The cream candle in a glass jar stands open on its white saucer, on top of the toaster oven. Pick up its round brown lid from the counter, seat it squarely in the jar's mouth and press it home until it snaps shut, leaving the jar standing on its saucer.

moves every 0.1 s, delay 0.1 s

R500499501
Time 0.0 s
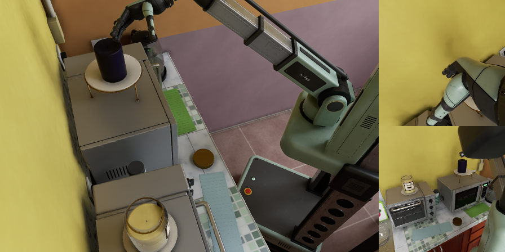C552 R464632437484539409403513522096t515488623i521606624m504606625r487607622e520626476

R506501501501498502500
R514504499504495505500
R527508498507491509500
R537513496510487513500
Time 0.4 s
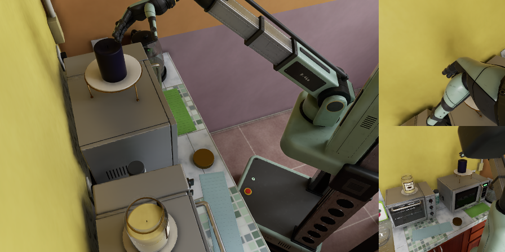C552 R468633437487541410402508518096t515488623i521606624m504606625r487607622e523627476

R546518494512484516500
R552523493514481519500
R555527492516480520500
R555531492516479521500
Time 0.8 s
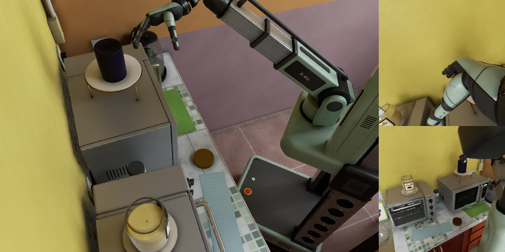C552 R485641434494553415401486498096t515488623i521606624m504606625r487607622e535635477

R552536492516479520500
R549540492516479520500
R546543492517479520500
R543547492517479521500
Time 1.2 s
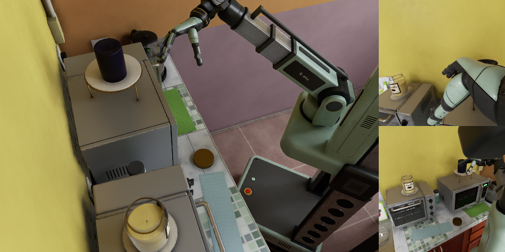C552 R502655432499567426411466470096t515488623i521606624m504606625r487607622e546646476

R539550492516478521500
R534554493516478521500
R529556493516479521500
R525559493517479520500
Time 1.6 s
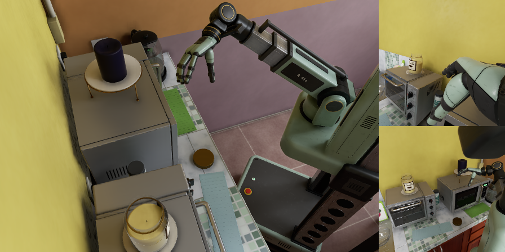C552 R514673430497580439432454443096t515488623i521606624m504606625r487607622e553659475

R521560493517479520500
R517562494517479520500
R512563495517479521500
R509564495517479521500
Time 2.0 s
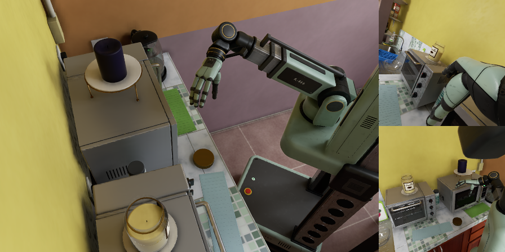C552 R521694428490588454461454421096t515488623i521606624m504606625r487607622e556672471

R505564496517479521500
R503564496516479521500
R500564496516479521500
R500565496516479521500
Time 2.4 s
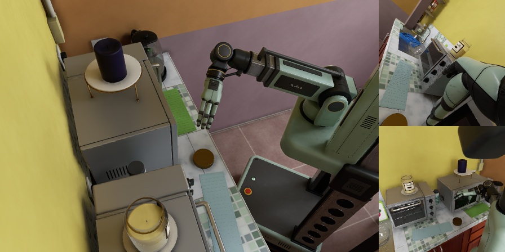C552 R521717426477591467492464407096t515488623i521606624m504606625r487607622e556685468

R500565496517479521500
R500565497517479521500
R500561497516481520500
R500556497515482518500
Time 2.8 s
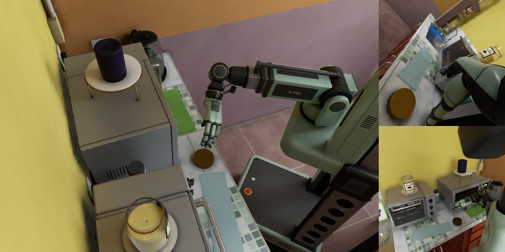C552 R521739425461589476522484404096t515488623i521606624m504606625r487607622e556699463

R500548498512486515500
R500539499508489511500
R500529500505494506500
R500521500
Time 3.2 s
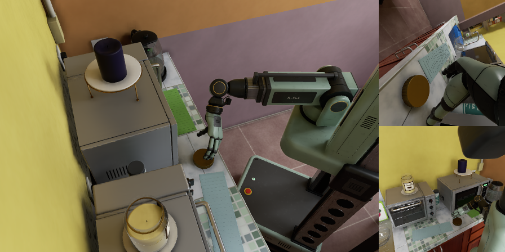C552 R520754424451585480537499407096t515488623i521606624m504606625r487607622e557708460

R499512500
R499506500
hold
R500500501
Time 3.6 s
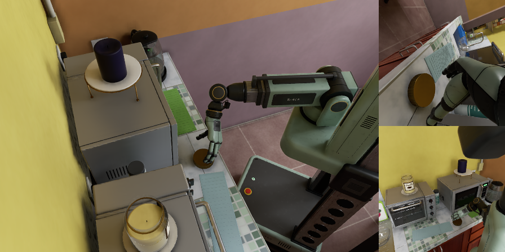C552 R520757424451585480538500407096t515488623i521606624m504606625r487607622e557710459

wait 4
R499498502
hold
hold
hold
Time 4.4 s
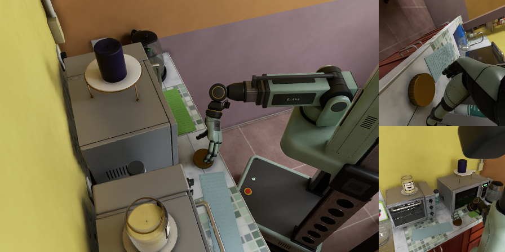C552 R520757424451585480537500407096t515488623i521606624m504606625r487607622e557710459

R500501500
R502507499
R504514498
R505522498
R505527498
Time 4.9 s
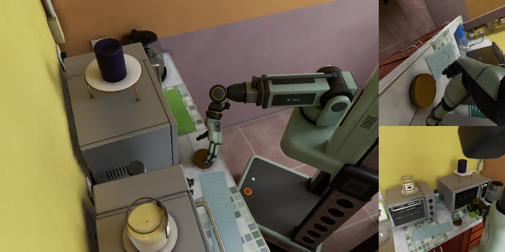C552 R521760424451585480537500407096t515488623i521606624m504606625r487607622e557713459

R503526499
R502522500
R500515501
R500510501
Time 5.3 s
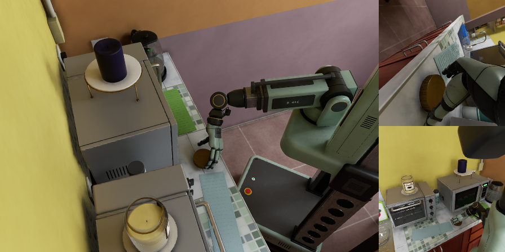C552 R522768423451585480537500407096t515488623i521606624m504606625r487607622e558720458

hold
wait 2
Rt500502501i500499501m500498500r500498500
Rt500505501i500495501m500495500r500495500
Rt500508501i500492501m500492500r500492500
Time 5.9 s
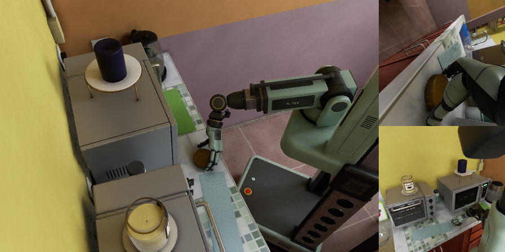C552 R522770423451585480537500407096t515489623i521604625m504605625r488605622e558721458

Rt500509501i500491501m500490500r500490500
Ri500495500m500489500r500490500
Rt500505500i500496500m500495500r500495500
Rt500499500i500496500m500501500r500496500
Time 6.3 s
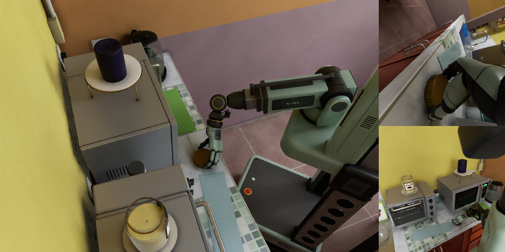C552 R522770423451585480537500407083t515497624i521595625m504595625r488593622e558720458

Rt500502500i500499500m500499500r500497500
Rt500519502i500492501m500494500
Rt501537499i499483501m500489500
R500498501t502547495i499475500m500485499
R500489500i499474500
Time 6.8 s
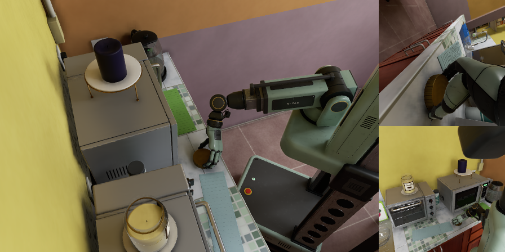C552 R522770423451585480537500407080t515500625i521594626m504596625r488590622e558720458

R499478500i499473499m501483498
R498463498
R498452496m501483499
R496442492
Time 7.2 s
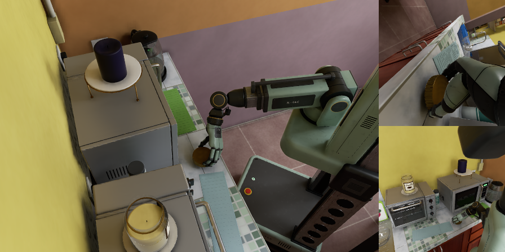C552 R522762423451585480537500407078t515501625i521593626m503595625r488590622e558713458

R495436489
R493432485
R492432483
R491432480499499500500
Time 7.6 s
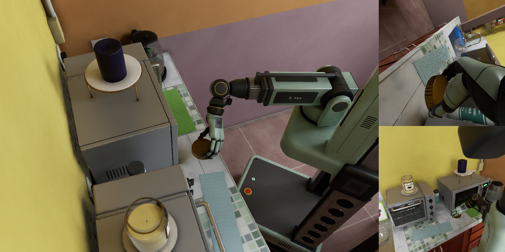C552 R520741419451585481537501407078t515501625i521593626m503595625r488590622e556696454

R491433479499498500500
R490433477499497500500
R489433476
R488434475499498500500
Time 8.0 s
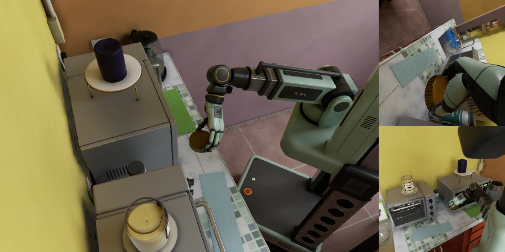C552 R517719411452585480539500408078t515501625i521593626m503595625r488590622e551678448

R488434474499498500500
R489435474499497500500
R489435474
R488435474500497500500
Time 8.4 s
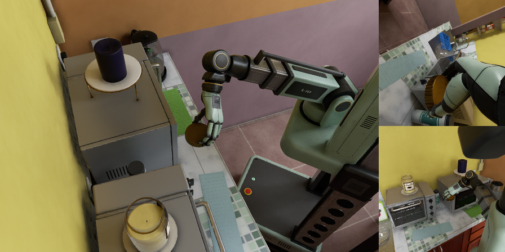C552 R514697402452585478542500409078t515501625i521593626m503595625r488590622e545660441

R487436473500497500500
R486437470
R486440467499497500500
R484443462
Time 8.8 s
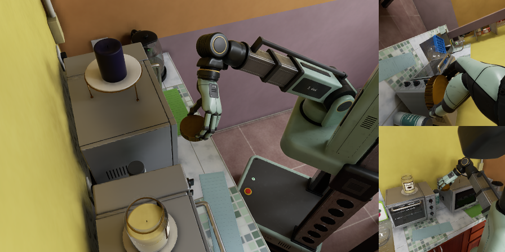C552 R510675392453585477544501410078t515501625i521593626m503595625r488590622e538641432

R482447459499497500500
R480453453
R478460449499497501500
R476470444
